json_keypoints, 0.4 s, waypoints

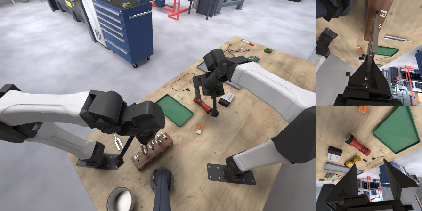R 357 -181 976, 47 7 -88, -21 98 -4, 75. L 119 52 1000, 41 -43 -81, 72 70 -1, 9. Camera -85 7 1459, 61 6 -79, 9 -100 0
{"right": {"points": [301.3, -188.8, 1081.6, 367.1, -227.4, 977.5, 347.4, -134.6, 973.9]}, "left": {"points": [70.5, 103.7, 1097.2, 129.5, 62.5, 1000.2, 108.9, 42.5, 1000.4]}}

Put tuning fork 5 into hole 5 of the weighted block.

{"right": {"points": [301.3, -188.7, 1081.7, 367.2, -227.3, 977.6, 347.5, -134.4, 974.1]}, "left": {"points": [70.4, 104.5, 1091.0, 127.5, 62.0, 993.7, 110.5, 45.5, 993.8]}}
